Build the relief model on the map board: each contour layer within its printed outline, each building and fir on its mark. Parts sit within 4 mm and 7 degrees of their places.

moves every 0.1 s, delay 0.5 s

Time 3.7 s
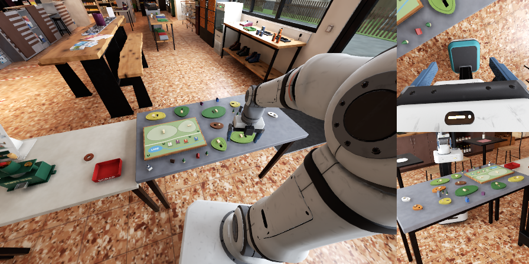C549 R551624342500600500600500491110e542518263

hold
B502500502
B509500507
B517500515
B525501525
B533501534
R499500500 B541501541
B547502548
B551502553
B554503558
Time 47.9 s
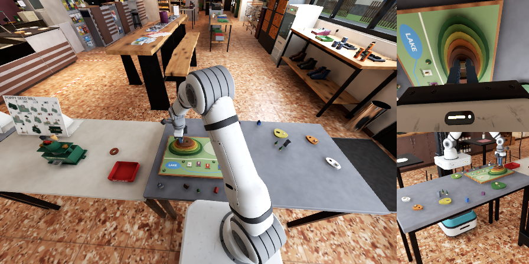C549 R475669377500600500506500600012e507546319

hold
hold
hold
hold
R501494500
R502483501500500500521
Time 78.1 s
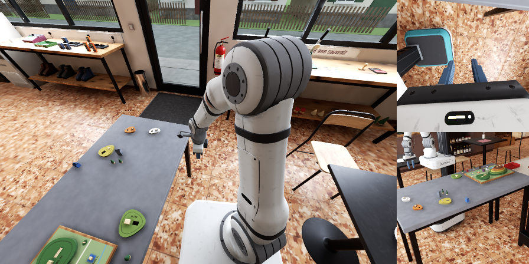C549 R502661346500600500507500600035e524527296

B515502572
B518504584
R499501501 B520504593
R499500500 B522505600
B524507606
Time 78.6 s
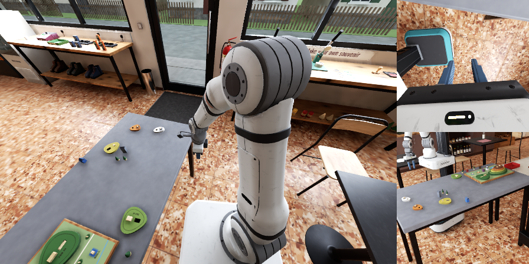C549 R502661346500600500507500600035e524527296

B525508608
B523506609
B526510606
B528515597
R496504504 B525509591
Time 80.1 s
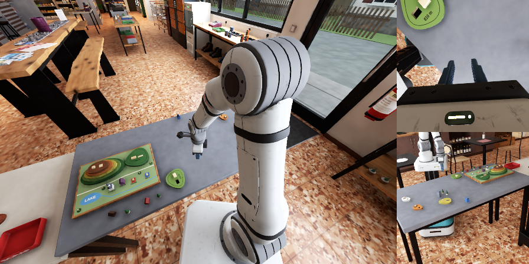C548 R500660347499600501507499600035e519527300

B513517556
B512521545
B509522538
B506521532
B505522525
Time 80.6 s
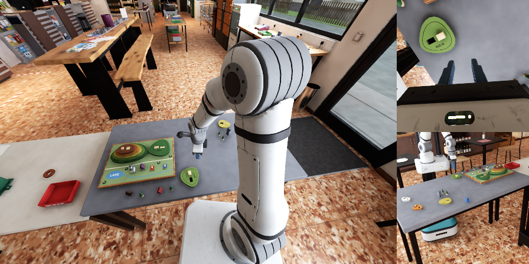C549 R502661345501600500507500600035e525527294

B503524513
R499502503 B500524508
hold
hold
hold
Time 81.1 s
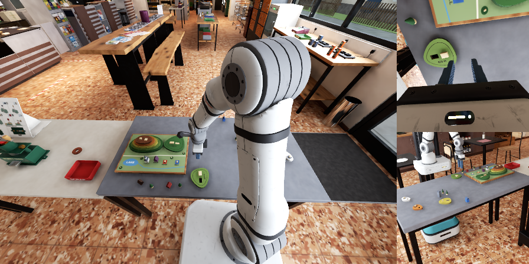C548 R501660347500600501507499600035e523527297

hold
hold
hold
hold
hold
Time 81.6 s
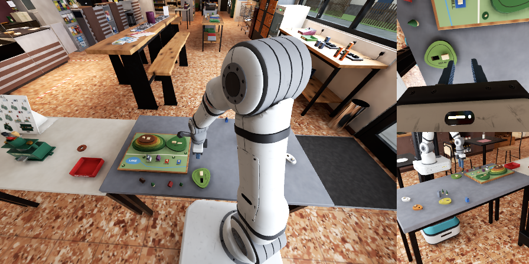C549 R501661346500600500507500600035e524527296

hold
R511502500500506500489 B500500500
R524505501500512500500
R541508503500520500500
R553510503500527500500
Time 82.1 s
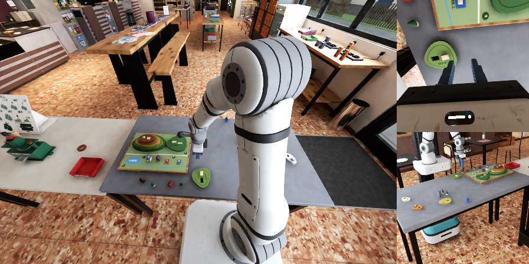C549 R501661346500600500507500600035e524527296

R562511503500532500500
R566512503500533500500
R568512503500534500500
R568512503500534499500
R568512503500535499500
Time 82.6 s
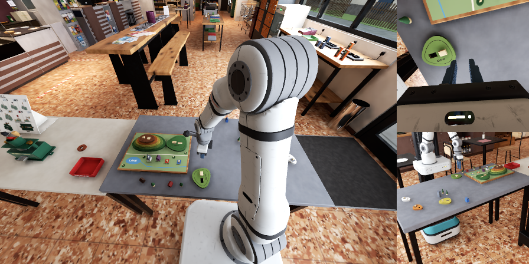C549 R513663347500600500527500596024e530527298

R568511503500535499500
R568510503500534499500
R568510504500534499500
R568510503500534499500
R569509504500535499500
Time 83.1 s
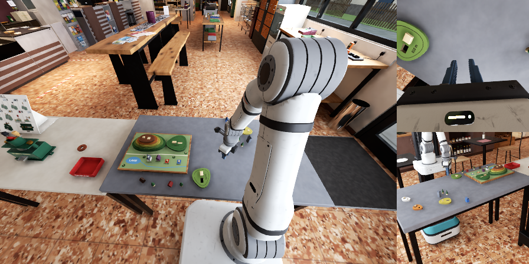C549 R550670348499600500581501559024e546529304

R569509503500535499500
R568508503500535499500
R568508503500534499500
R569507504500534499500
R569506504500535499500
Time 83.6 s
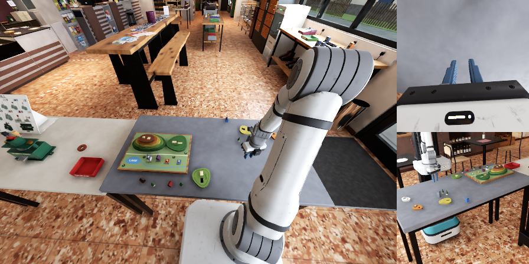C549 R581675350499600500600501508024e565535309

R568506504500535499500
R566505503500533499500
R561504503500531500500
R549502503500525500500
R534501502500517499500
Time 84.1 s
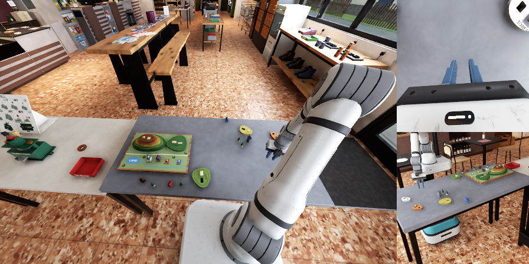C549 R619679351500600500583500444024e585545310

R517500501500509499500
hold
hold
hold
hold
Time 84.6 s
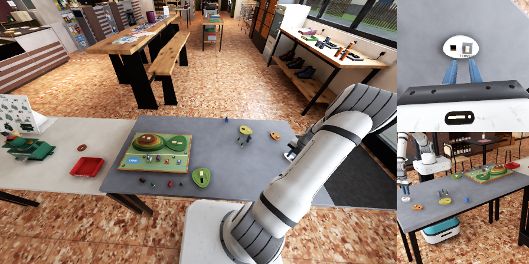C549 R647681353499600500547500412024e599555310

R501506501
R502512502
R501515501
R500513500500500500476
hold
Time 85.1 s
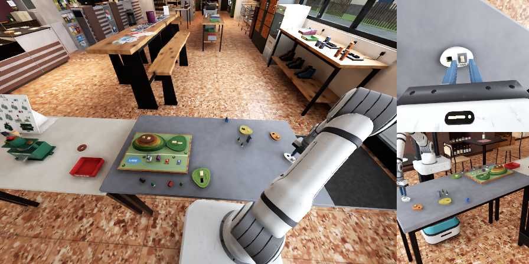C549 R648681353500600500544500410024e600556310

R500503500
hold
hold
hold
R500498500
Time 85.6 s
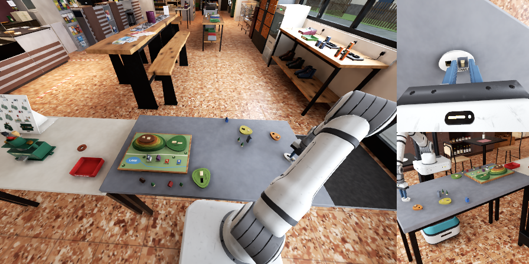C549 R649687353500600500544500410019e602559312

R500489500
R497477501
R484465502501498500500
R468460504500496500500
R453464506500494500500
R443474508500492500500
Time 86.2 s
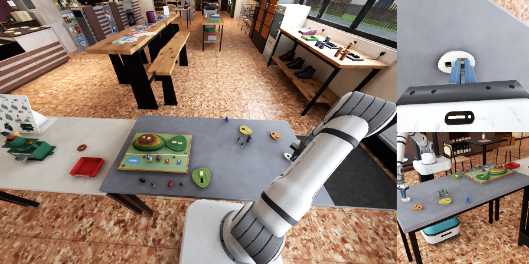C549 R648686353500600500544500410007e601558312

R436486508500491500500
R434494509500491501500
R433498509499492501500
R433500509500492501500
R433500509500491501500
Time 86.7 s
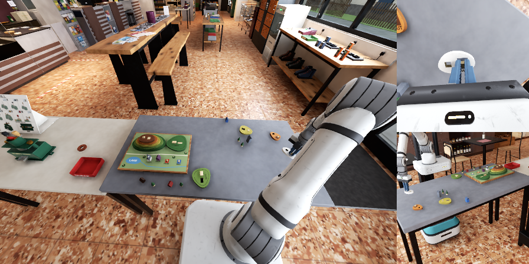C549 R634670355500600500550500413007e586544308

R433500509500491501500
R433500509500491501500
R433500509500491500500
R433500509500491500500
R433500509500491501500
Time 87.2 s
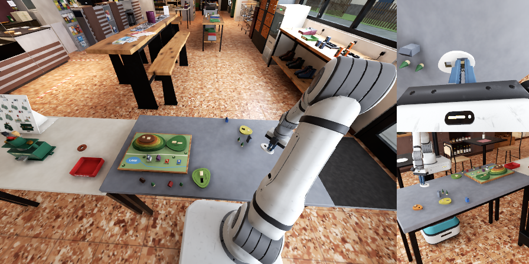C549 R600667360501600500563500422007e568536309

R433500510500491501500
R433500509500492501500
R433499509500492501500
R433498510500491501500
R433495510500491501500
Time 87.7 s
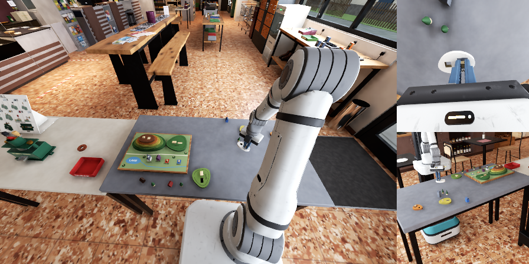C549 R566667364501600500574499433007e551534311

R433493509500491501500
R433491509501491501500
R433491509500491501500
R433491510500491501500
R433491510500492501500
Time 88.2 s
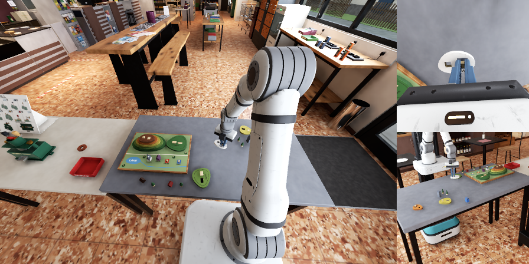C549 R532666369501600500584499445007e535534313

R433491510500492501500
R433492509500491500500
R433493509500491500500
R433493509500491501500
R434494509500491501500
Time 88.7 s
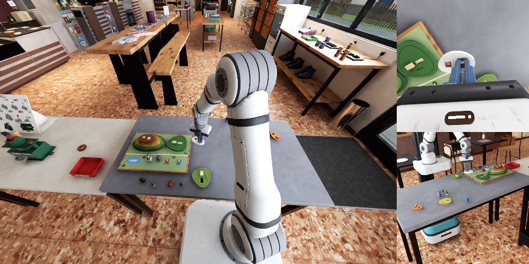C549 R495661374500600500592500460007e519537313

R434495509500491501500
R433497509500492501500
R434498509500492501500
R437503508500492500500
R442508508501492500500
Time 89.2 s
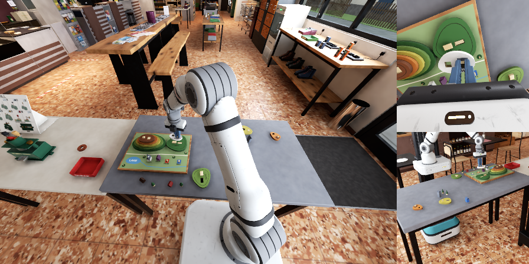C549 R464658379500600500596500474007e502546316

R458514506501494501500
R475515503
R490510501500499501500
hold
hold
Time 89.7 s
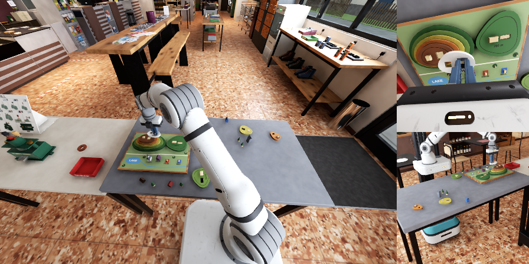C549 R427658384501600500599499490007e484563320

hold
hold
hold
R501501501
R501503501500499500500
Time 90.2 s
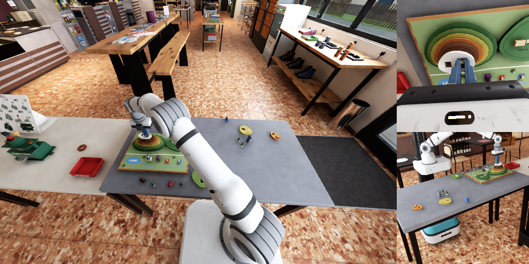C549 R421663384500600500600500493007e480570322

R500505502
R500505501
R500505501
R501506500
R500506500
R500506500
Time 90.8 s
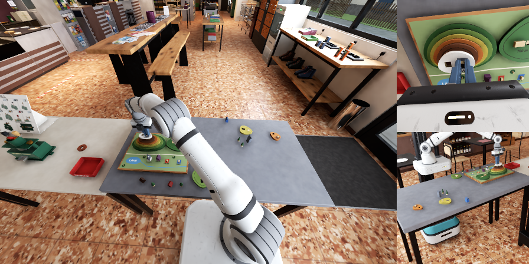C549 R421664385500600500600500494007e480571322

R500506500
R501504500
hold
hold
R500501500
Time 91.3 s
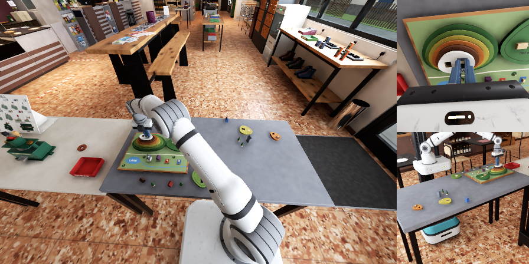C549 R421667385500600500600500494007e480572323

R500501500500500500510
hold
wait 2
R500499500
R501491499
R503480498500500500516
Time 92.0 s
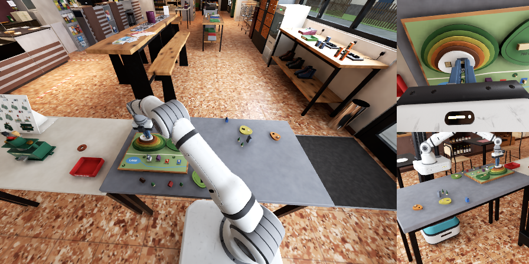C549 R421668385500600500600500494008e480572323

R518477488500499500500
R537482476
R552492467500498500500
R557501464
R558510464500498500500
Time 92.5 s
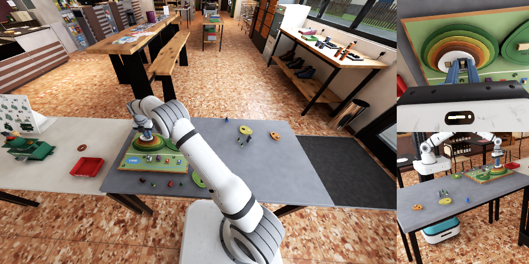C549 R421666385500600500600500494021e481570322

R558514464
R557516463500498499500
R557517463
R557517464499498499500
R557517465
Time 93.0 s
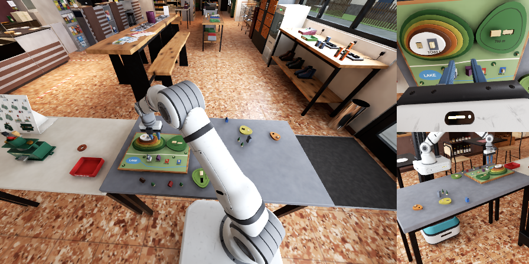C549 R446662369499600501600501497033e495548312

R557516464500498500500
R557515464500498499500
R556515465500498499500
R553516467
R541516473499499500500
